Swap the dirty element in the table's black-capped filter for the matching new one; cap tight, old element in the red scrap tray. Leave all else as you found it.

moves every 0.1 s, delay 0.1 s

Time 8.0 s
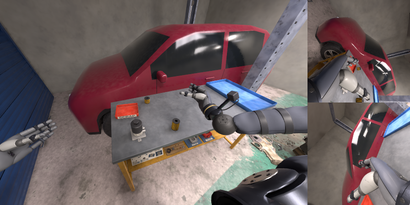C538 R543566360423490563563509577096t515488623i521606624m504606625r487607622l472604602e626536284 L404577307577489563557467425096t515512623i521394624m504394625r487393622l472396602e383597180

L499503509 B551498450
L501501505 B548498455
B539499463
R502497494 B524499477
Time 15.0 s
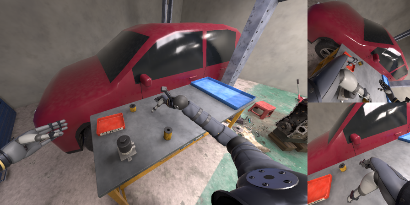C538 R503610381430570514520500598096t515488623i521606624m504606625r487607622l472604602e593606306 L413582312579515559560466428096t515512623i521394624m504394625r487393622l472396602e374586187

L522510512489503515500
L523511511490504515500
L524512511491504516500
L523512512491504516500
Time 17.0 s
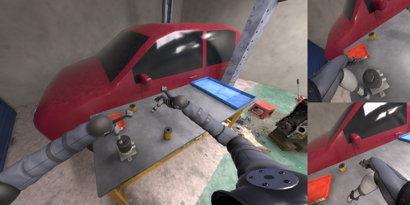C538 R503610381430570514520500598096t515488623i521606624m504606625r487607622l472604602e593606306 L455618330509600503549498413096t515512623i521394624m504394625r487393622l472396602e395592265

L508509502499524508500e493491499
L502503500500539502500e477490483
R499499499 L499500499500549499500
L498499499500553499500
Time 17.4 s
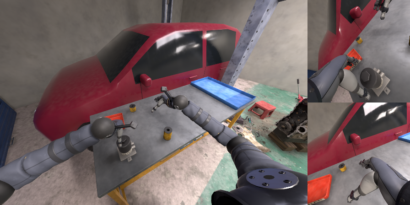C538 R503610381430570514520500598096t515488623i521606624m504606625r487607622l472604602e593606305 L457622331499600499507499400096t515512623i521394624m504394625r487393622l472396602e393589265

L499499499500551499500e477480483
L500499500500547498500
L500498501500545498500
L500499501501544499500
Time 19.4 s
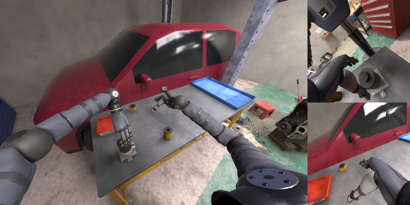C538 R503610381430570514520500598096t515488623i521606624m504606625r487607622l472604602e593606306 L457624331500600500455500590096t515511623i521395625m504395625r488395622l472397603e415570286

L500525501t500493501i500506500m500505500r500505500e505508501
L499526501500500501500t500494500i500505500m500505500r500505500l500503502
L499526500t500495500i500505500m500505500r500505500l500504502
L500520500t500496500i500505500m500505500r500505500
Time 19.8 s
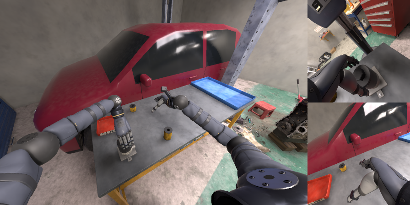C538 R503610381430570514520500598096t515488623i521606624m504606625r487607622l472604602e593606306 L457634331499600500455500590086t515503624i521403625m504401625r488402622l472400605e418574286

L500513500t500495500i500505500m500505500r500505500
L500506500t500495500i500505500m500505500r500505500l500502501
L500502500t500495500i500501500m500505500r500505500
Lt500495500m500505500r500505500l501502501
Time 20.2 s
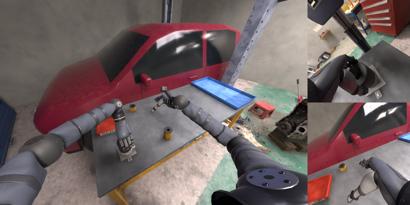C538 R503610381430570514520500598096t515488623i521606624m504606625r487607622l472604602e593606306 L457639331499600500456500590075t515498624i521408625m504407625r488408622l472403606e419577286

Lt500499500i500502500m500501500r500505500l501505502
Lt500480500i500513501m500505500l501508503
Lt502459494i499524499m500511499
L500500500500496500500t504445485i499532497m500517498l500504501
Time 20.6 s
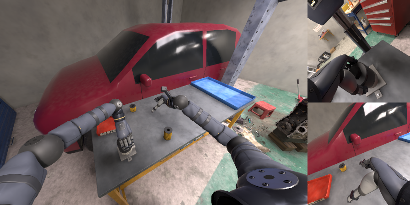C538 R503610381430570514520500598096t515488623i521606624m504606625r487607622l472604602e593606306 L457639331499600500456500590072t515495625i521409625m504408625r488413622l473409609e419577286

L500500500500490500500
L501500499500483499500i499533496m500518498r500502500l500501500
L502500499500475500500t507448485m500519498r500508500
L502500499500461500500t509448485e465504481
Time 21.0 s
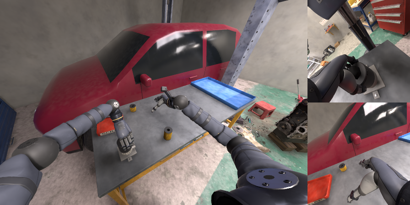C538 R503610381430570514520500598096t515488623i521606624m504606625r487607622l472604602e593606306 L457639331500600500440500580069t511493625i523409625m505408625r488413622l473412609e416578285

L502501499501450500500
L502501499501445500500
L501501499500445499500e457504465
L501501500500449499500t504447484i498533496r501502500
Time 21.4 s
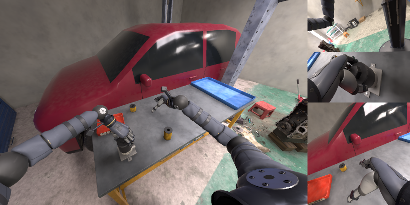C538 R503610382430570514520500598096t515488623i521606624m504606625r487607622l472604602e593606306 L457639331499600500402499520069t517493625i522409625m504409625r487416622l473413609e399580274

L502501500501452500500
L502501500501456501500e478487481
L501502501500460500500r501503500e485491486
L502502501500462500500e492507487
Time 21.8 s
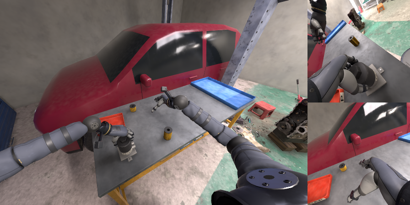C538 R503610382430570514520500598096t515488623i521606624m504606625r487607622l472604602e593606306 L458639331499600500412499453069t517493625i522409625m504409625r487416622l473413609e387577263

L502502501500461500500e499527486
L502502501500458500500e508544486
L502502502500455500500e516545492
L501502502500450501500
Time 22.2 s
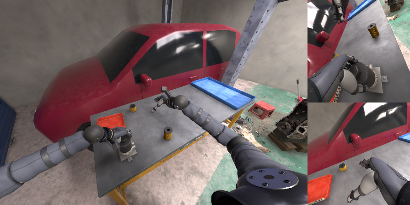C538 R503610382430570514520500598096t515488623i521606624m504606625r487607622l472604602e593606306 L458639331500600500454500411069t517493625i521409625m504409625r487416622l473413609e386587257

L501502503500446501500t503447484
L501502503500444501500e536524520
L500502503500448501500t501463494i499522499m500511499e537515525
L499502503500459501500t501491500i500505500m500503500r500501500
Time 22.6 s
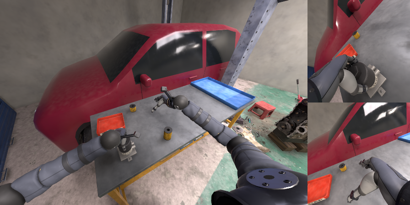C538 R503610382430570514520500598096t515488623i521606624m504606625r487607622l472604602e593606306 L459639331501600500530500405069t516494625i521409625m504409625r487415622l473413609e397600261

L499501502500471501500t502501500i500499500m500499500r500499500l500499500
L499502502499485501500t502501500i500497500m500497500r500497500l500497499
Lt502502500i500496500m500496500r500496500l500497499
Lt501504500i500494500m500494500r500494500l500495498
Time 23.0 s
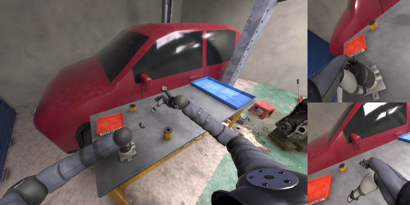C538 R503610381430570514520500598096t515488623i521606624m504606625r487607622l472604602e593606306 L458639332500600500561500421075t516498624i522408625m504407625r487414622l473411609e407603267

L499500499t500514499i500490500m500487500r500487500l500490496
Lt499512499i499493500m500491500l500492497
Lt499505500m500496500
L500500499500501500500t499498500i499503500m500503499l499498499
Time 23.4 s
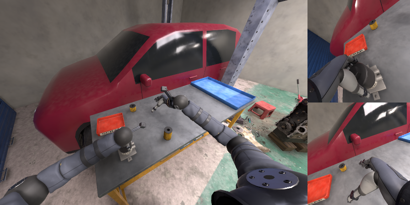C538 R503610381430570514520500598096t515488623i521606624m504606625r487607622l472604602e593606306 L458639332500600500561500421096t516510624i521398625m504396626r487401622l473401605e407603267

L500500499500507500500t499496501m500504500
L499500498500517500500e483492492
L499500498500534500500t500493502r500502500l500501500
L500500497500548500500t500480503i500506501m500505500
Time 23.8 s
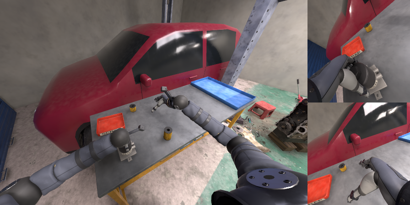C538 R503610381430570514520500598096t515488623i521606624m504606625r487607622l472604602e593606305 L458640331499600500546500411091t515507625i520402626m504400625r487400622l472402606e404602265

L500500497500554499500t501467502i500514502m500509500l500499500e462478479
L499500498499554499500t500468501i500515502
L499501498500550500500t500475500i500514502m500506500r500502500l499498499e475470491
L499501498500546499500t500487501i499510502m501500500e482466499
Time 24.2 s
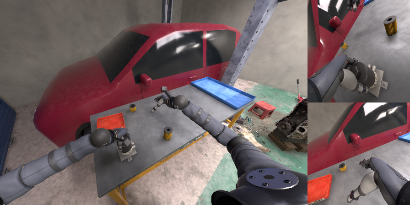C538 R503610381430570514520500598096t515488623i521606624m504606625r487607622l472604602e593606306 L458639331499600500462499408077t514496626i521402626m504408625r487402622l472403606e387589257

L499501499499542499500t501495500i499505501m500498500e489463507
L498500499500538499500t502499500i499503500m500496500e496468511
L497500500500536500500t502502500i500501500m500496500
L497500500500538500500t502503500i501500500m500496500
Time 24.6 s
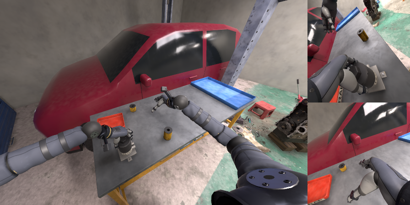C538 R503610381430570514520500598096t515488623i521606624m504606625r487607622l472604602e593606305 L458640330499600500421499439080t515498626i520402626m504405626r487404622l472403606e384578259

L497500499500541499500t500504500i500499500e514502516
L497500499499543499500t500503500m500498500
L498500500499548500500t499497500i500501500m500499500
L499500501500553500500t500490501i500505501m500502500e536501531
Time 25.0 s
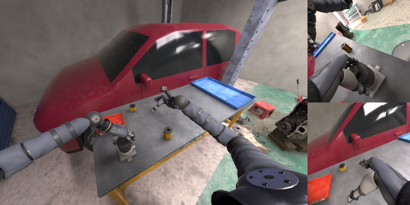C538 R503610381430570514520500598096t515488623i521606624m504606625r487607622l472604602e593606306 L457640331499600500400499496088t515503626i520399626m504402626r487404622l472403606e390578266

L500500501500554500500t500481501i500510502m500505500
L500499501500554500500t500484501
L500500501500554500500t499492500i500505501r500502500l500501501e549492531
L501500500499548500500t500498500i500503500r500503500l500502501
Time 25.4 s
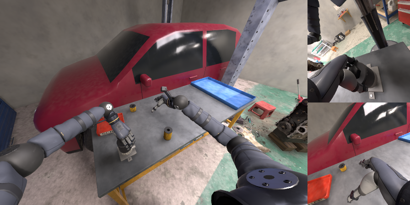C538 R503610381430570514520500598096t515488623i521606624m504606625r487607622l472604602e593606305 L457640331500600500428500569074t515494626i520404627m504406626r487404622l472403606e407579280

L501499500499527501500t500501500i500501500m500499500
L501499500500509501500t499503499i501498499m500498500
Lt496503499i501496499
Lt498494500i500503500m500501500
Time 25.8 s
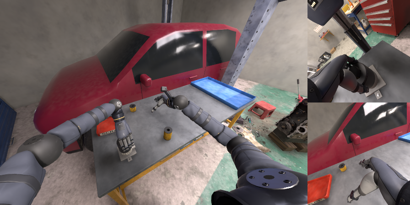C538 R503610381430570514520500598096t515488623i521606624m504606625r487607622l472604602e593606306 L457639331500600499456501590078t517498626i521404626m504405626r487407622l472405607e419576286

Lt500474499i499514502m500508500r500501500l500501501
Lt503454493i499525501m500513499
Lt504449488i499526499m500514498
Lt503449487i499527498m500515498r500502500l500501501
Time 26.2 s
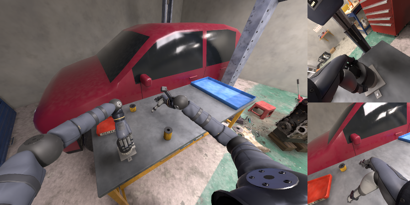C538 R503610381430570514520500598096t515488623i521606624m504606625r487607622l472604602e593606305 L457639331499600500456500590070t516493626i521408627m504407625r487407622l472407608e419576286

Li499527498r500503500l500501500
L501499498500497500500
L501499498500487500500m501516499
L502499498500474499500
L502499497500460499500e463505480
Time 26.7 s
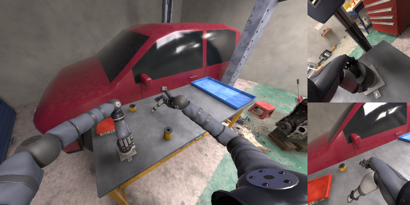C538 R503610381430570514520500598096t515488623i521606624m504606625r487607622l472604602e593606305 L457639331499600500449500586070t515492626i521408626m504407625r487410622l472409608e417577285

L502500497500450500500
L502500498500446500500
L502500499501445500500e456501466
L503500499501445500500
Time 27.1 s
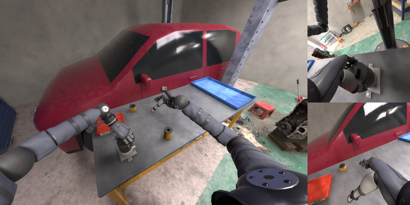C538 R503610381430570514520500598096t515488623i521606624m504606625r487607622l472604602e593606306 L457639331499600500406499535070t515492626i521407626m504407625r487410622l472409608e400579275

L503500500501448499500e468487473
L502500501500456499500
L502500501500462500500
L502500501500464501500e491491492
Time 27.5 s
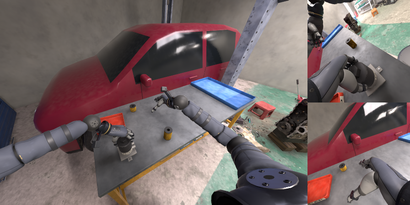C538 R503610382430570514520500598096t515488623i521606624m504606625r487607622l472604602e594606306 L458639331500600500408500462070t516492626i521407626m504407625r487410622l472409608e387575264

L502500501500465500500e495511490
L502500502500465500500e500530489
L501501502500463501500e508544490
L501501503500455501500e517548494
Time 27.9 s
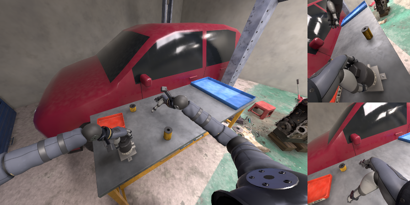C538 R503610382430570514520500598096t515488623i521606624m504606625r487607622l472604602e593606306 L458639330500600499439500420070t515492626i521407626m504407625r487410622l472409608e384579259

L500500503500448501500
L499500504500445501500
L498501504500448501500t502465494i499520500m500512499
L498500503500457501500t500489500i500506501m500503500
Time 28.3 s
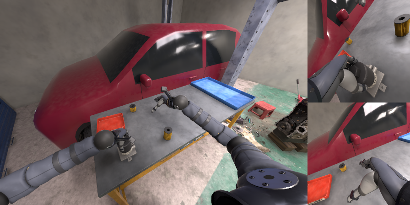C538 R503610382430570514520500598096t515488623i521606624m504606625r487607622l472604602e593606306 L459639331500600499507499400070t515492626i521408626m504407625r487410622l472409608e393595260

L497500502500469501500t500501500i500499500m500499500r500499500l500499500
L497500501500484501500t500502500i500497500m500497500r500497500l500497499
Lt500502500i500496500m500496500r500496500l500496499
L498501500499499501500t500503501i500495500m500495500r500494500l500496498
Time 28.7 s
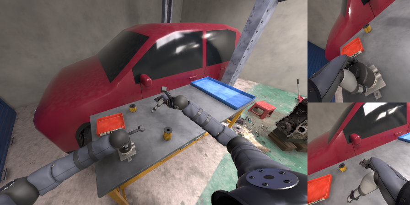C538 R503610381430570514520500598096t515488623i521606624m504606625r487607622l472604602e593606305 L459639331501600501550500414075t515496625i521406626m504406625r487409622l472407608e403601265

Lt500507500m500496500r500492500l500492496
Lt499508499l500494497
L500500500500501500500t500507498i499499499l500495498
L500500500500507500500t500506498
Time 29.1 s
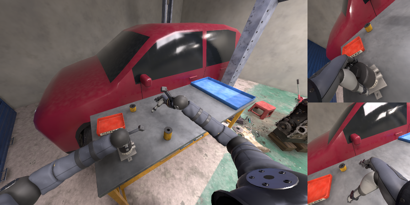C538 R503610381430570514520500598096t515488623i521606624m504606625r487607622l472604602e593606306 L458639331500600500551500414087t515503625i522401626m504401625r487401622l473402606e403601266

L499500499500516500500t500502499e486492495
L499500499500531500500t500499500i500499500
L499500499500545500500
L499500498500551500500e467477481
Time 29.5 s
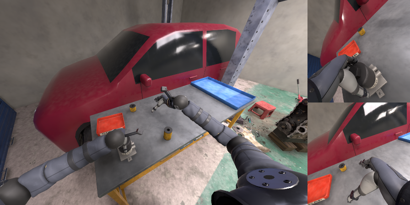C538 R503610381430570514520500598096t515488623i521606624m504606625r487607622l472604602e593606306 L458639331499600500528500404092t515507624i521400625m504400625r487400622l472400605e397598263

L499500498500551499500
L500499499499548499500e479469494
L500500500499545499500e486458506
L499499501500541499500e492456512
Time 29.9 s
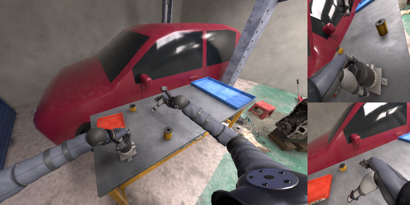C538 R503610382430570514520500598096t515488623i521606624m504606625r487607622l472604602e593606306 L458640330499600499455499411091t515506624i521400626m504400625r487400622l472400605e386587257

L498499501500537499500e499469512
L498499501500536499500
L499499501500538499500
L500500500500542500500
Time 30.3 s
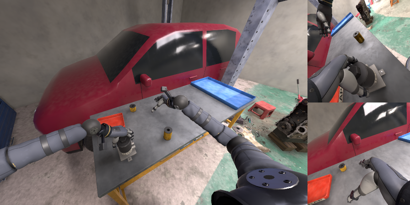C538 R503610381430570514520500598096t515488623i521606624m504606625r487607622l472604602e593606306 L457639331499600499414499450091t515506624i521400626m504400625r487400622l472400605e385575262

L500500500500545500500
L500500501500549499500
L500500500500551499500e537499532
L500500500500552500500
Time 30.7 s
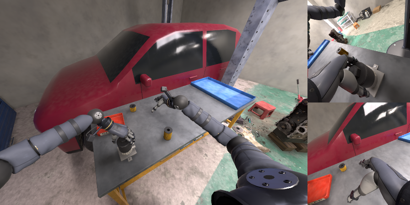C538 R503610381430570514520500598096t515488623i521606624m504606625r487607622l472604602e593606306 L457640331500600500403500524091t515506624i521400626m504400625r487400622l472400605e399579274

L499499501500552501500
L500500501500552501500
L500499501500542501500
L500500501500522501500e520493510
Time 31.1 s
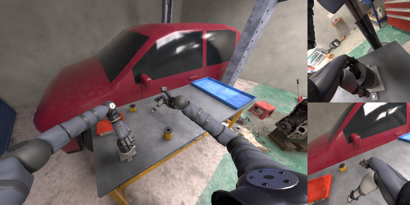C538 R503611381430570514520500598096t515488623i521606624m504606625r487607622l472604602e593606306 L457640331501600500439501579091t515506624i521400626m504400625r487400622l472400605e414578284

hold
L498500500
Lt500494500i500504500m500505500r500504500l500503501
hold
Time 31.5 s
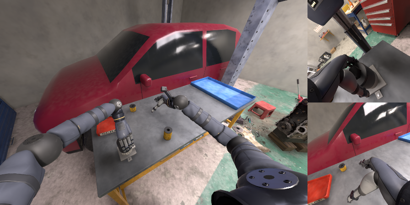C538 R503610381430570514520500598096t515488623i521606624m504606625r487607622l472604602e593606306 L457639331500600499456501590091t515506624i521400626m504400625r487400622l472400605e419576286

Lt500495500i500504500m500505500l500501501
Lt500495500i500504500m500505500r500504500l500502501
Lt500495500i500504500m500505500l500509504
Lt500495500i500504500m500505500r500504500l500502501
